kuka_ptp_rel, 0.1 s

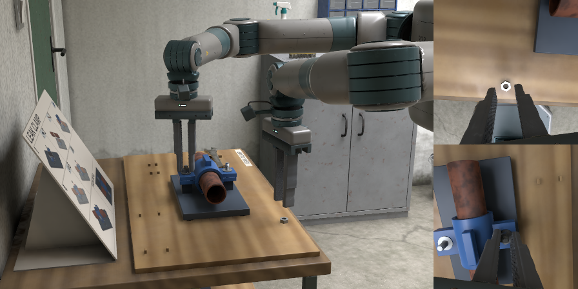R joints 88 26 -90 83 -91 89 166, 685 -129 897, 0 0 -100, 95 -33 0, 16. L joints 93 25 -102 116 -92 79 100, 505 55 869, 0 -1 -100, 16 -99 1, 29. Torso joints 660. Base. Camera 918 1166 1342, -22 -93 -29, -97 23 -1

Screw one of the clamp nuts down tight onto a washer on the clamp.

R: PTP_REL {A1 0.25, A2 -0.06, A3 0.05, A4 -0.06, A5 0.19, A6 0.28, A7 -2.97}
R: GRIP(31.2)
